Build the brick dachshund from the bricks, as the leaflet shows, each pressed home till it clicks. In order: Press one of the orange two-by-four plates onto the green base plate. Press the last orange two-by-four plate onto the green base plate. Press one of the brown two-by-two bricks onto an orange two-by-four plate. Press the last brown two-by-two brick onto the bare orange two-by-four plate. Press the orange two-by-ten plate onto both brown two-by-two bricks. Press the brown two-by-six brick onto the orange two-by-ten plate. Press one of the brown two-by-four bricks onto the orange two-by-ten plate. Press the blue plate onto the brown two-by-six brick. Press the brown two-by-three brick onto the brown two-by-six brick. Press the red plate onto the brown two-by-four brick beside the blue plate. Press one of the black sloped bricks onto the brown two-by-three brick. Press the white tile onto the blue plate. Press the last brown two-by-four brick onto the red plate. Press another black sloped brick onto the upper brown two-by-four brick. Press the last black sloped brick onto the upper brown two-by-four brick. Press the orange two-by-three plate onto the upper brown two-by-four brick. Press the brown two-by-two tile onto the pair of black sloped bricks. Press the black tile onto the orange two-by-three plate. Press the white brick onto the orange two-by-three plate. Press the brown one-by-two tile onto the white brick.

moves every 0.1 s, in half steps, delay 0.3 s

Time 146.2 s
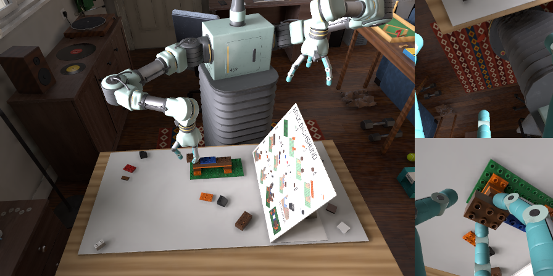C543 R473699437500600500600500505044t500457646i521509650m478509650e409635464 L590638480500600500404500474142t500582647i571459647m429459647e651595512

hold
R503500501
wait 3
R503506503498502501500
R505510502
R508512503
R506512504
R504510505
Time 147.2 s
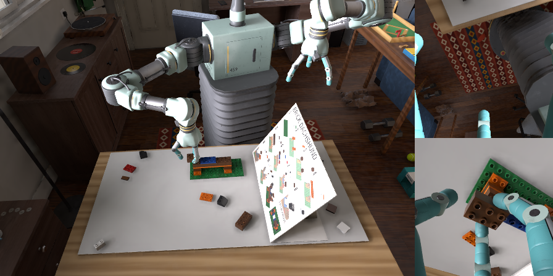C543 R474700437500600500600500504044t500457646i521509650m478509650e409635464 L590638480500600500404500474142t500582647i571459647m429459647e651595512

R502510504
R502508504
hold
R503504501
R502504499
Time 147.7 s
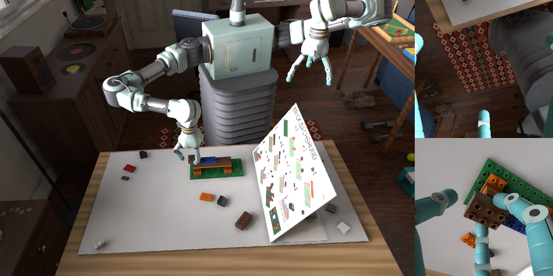C543 R475702437500600500600500504044t500457646i521509650m478509650e410636463 L590638480500600500404500474142t500582647i571459647m429459647e651595512

R503508501
R501510502
hold
R499510503
hold
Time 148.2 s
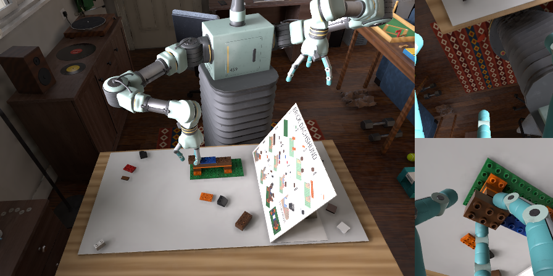C543 R475702437500600500600500504043t500457646i522509650m479509650e410637463 L590638480500600500404500474142t500582647i571459647m429459647e651595512

hold
hold
Ri509505500m491505500
Ri508505500m492505500
Ri508505500m492505500
Ri507506499m493506499
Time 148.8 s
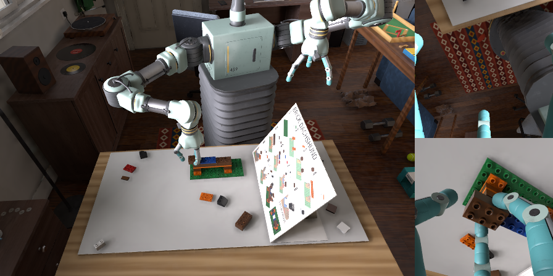C543 R475703437500600500600500504044t500457646i522509650m478509650e410637463 L590638480500600500404500474142t500582647i571459647m429459647e651595512

Ri505506498m495506498
Ri504505498m496505498
Rm497503498
R501500502i502502499m498502499
hold
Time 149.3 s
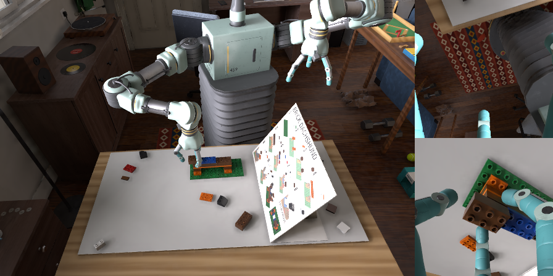C543 R475704437500600500600500504061t500457646i532517648m468517649e410637463 L590638480500600500404500474142t500582647i571459647m429459647e651595512

hold
R501490502t500505494i497499490m503499490
R501478502t500510490i493497486m507497486
R501468502t500511489i494497488m506497488
R500468504t500509493i493496494m507496494
R501478502i492495498m508495498
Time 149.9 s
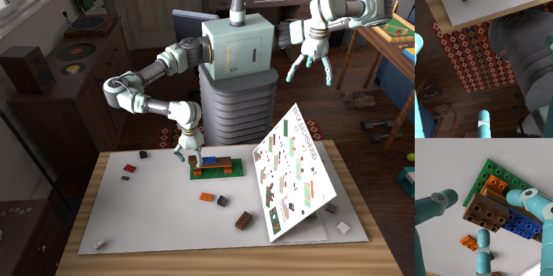C543 R475703437500600500600500504058t500461642i531518642m469518642e410636463 L590638480500600500404500474142t500582647i571459647m429459647e651595512

Rt500503498i489494499m511494499
R501498502t500503499i489494500m511494500
Rt500506500i493496500m506496500
Rt500509500i495497500m505497500
R501502502499502498500t500512500
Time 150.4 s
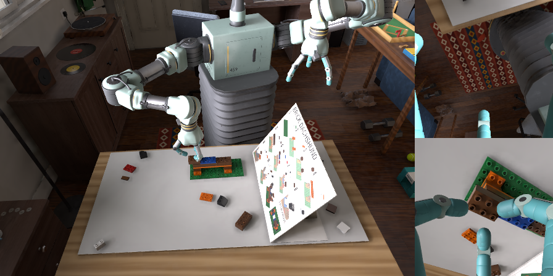C543 R475698437500600500600500504031t500472633i518511633m482511633e410635463 L590638480500600500404500474142t500582647i571459647m429459647e651595512

R506506500499514498500t500500499i496498498m504498498
R514512496500530500500t500504496i490494493m510494493
R520518496500540500500t500502500i499500500m501500500
R520520496500542500500t500506498i496498497m504498497
R514518498500530500500t500501502i504503503m496502503
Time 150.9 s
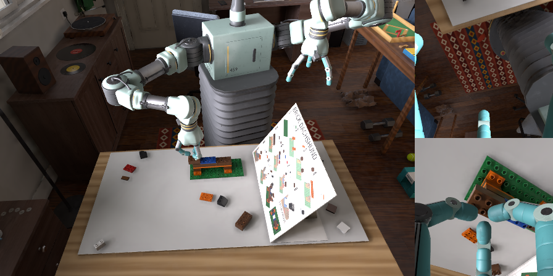C543 R476698437500600500600500497010t500482631i509505631m491505631e410635463 L590638480500600500404500474142t500582647i571459647m429459647e651595512

R506516500t500501500i500499500m500499500
R503516501t500501502i504502503m497502503
R501516502t500501501
R502518504
R500520504m498501501
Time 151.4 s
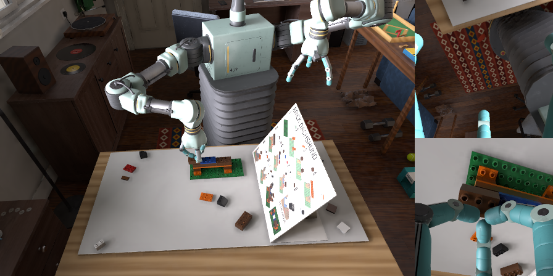C543 R478701436500600500598500478007t500486632i509505631m491505631e412638461 L590638480500600500404500474142t500582647i571459647m429459647e651595512

R500524504500500500500e504502498
R499524503m498501501e504502498
R501524502t500499502i503501502e507498495
Rt500498503i503502503e505504496
Rt500498502i502501502
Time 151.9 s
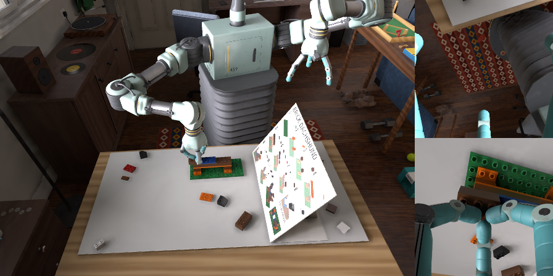C543 R478703436500600499597500478007t500488631i510506631m490506631e413638461 L590638481500600500404500474142t500582647i571459647m429459647e651594511

R499520503t500500501i499500500m501499500
R499508503t500502500i496498499m504498499
R499492503t500504499i494497497m506497497
R499476503t500504499m505497497
R500462500t500502500i496498498m504498498
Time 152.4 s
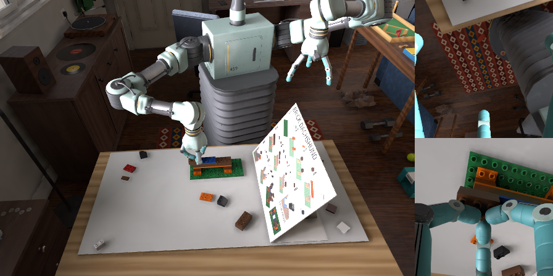C543 R478704436500600499597500477006t500488630i509505629m491505630e413638460 L590638481500600500404500474142t500582647i571459647m429459647e651595511

R502454495t500497503i504503503m496503503
R506454489
R506468489
hold
Ri501500501
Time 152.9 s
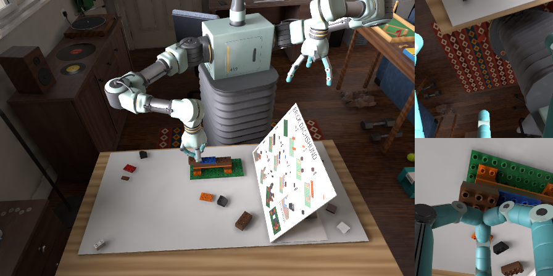C543 R478698435500600500597500478004t500489631i508505630m491504631e413635460 L590638480500600500404500474142t500582647i571459647m429459647e651594512

R501500502
hold
hold
hold
hold
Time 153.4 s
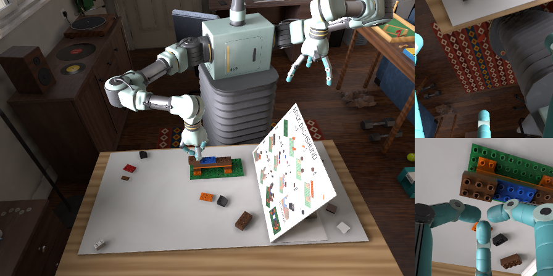C543 R479695434500600500598500478010t500487632i511506632m489506632e413634460 L590638480500600500404500474142t500582647i571459647m429459647e651594511

B500500494
B500500483
B500500469
B500500457
B500500446
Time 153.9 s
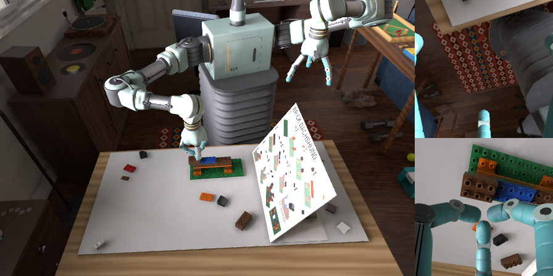C543 R477694435500600500597500476010t500487632i512506633m489506632e412634462 L589638479500600500403500475142t500582647i571459647m429459647e650594509

B500500436
B500500428
B500500422
B500500418
B500500416
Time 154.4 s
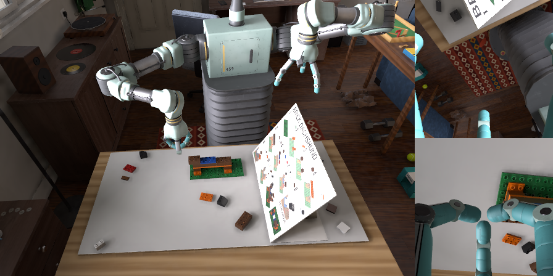C543 R456694446500600500591500458010t500487632i512506633m489506632e397634485 L574638468500600500400500494142t500582647i571459647m429459647e640594486

B500500415
B500500417
B500500422
B500500429
B500500437
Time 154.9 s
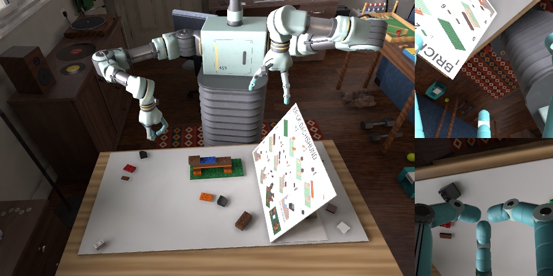C543 R429695470500600500575500434010t500487632i512506633m489506632e383634524 L548638458500600500403500523142t500582647i571459647m429459647e616594456

B500500447
B500500458
B500500470
B500500483
hold
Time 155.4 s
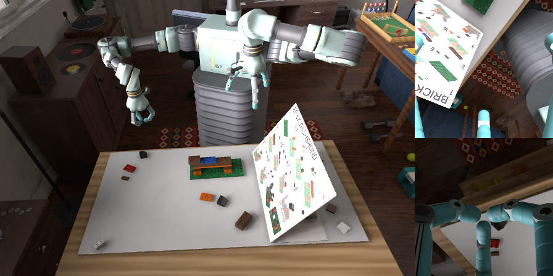C543 R413695493500600500559500419010t500487632i512506633m489506632e381634554 L527638455500600500410500543142t500582647i571459647m429459647e595594439

hold
hold
B500500500
hold
hold
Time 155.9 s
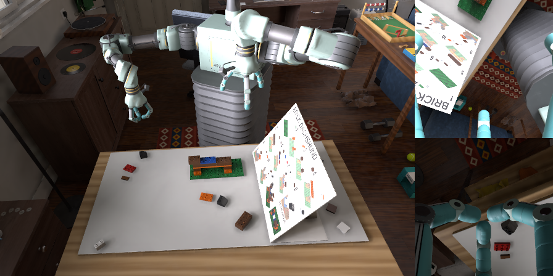C543 R412695495500600500557500418010t500487632i512506633m489506632e381634558 L525638455500600500411500545142t500582647i571459647m429459647e592594437

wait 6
R500496478500486500500t500491500i507505500m493505500 L523502484500494500500t500492500i493504500m507504500
R496494454500470500500t500483502i514509500m485509501 L548502464500488500500t500488500i489506500m511506500
R493504423500446500500t500483501i515509500m485509501 L580500438500478500500t500489500i490506500m510506500
R493518405500428500500 L603502420500470500500t500492500i491505500m509505500
R494530398500416500500m495503500 L619502406500462500500t500494500i490506500m510506500
R491534402500412500500 L626502399500454500500t500495500i490505500m510506500
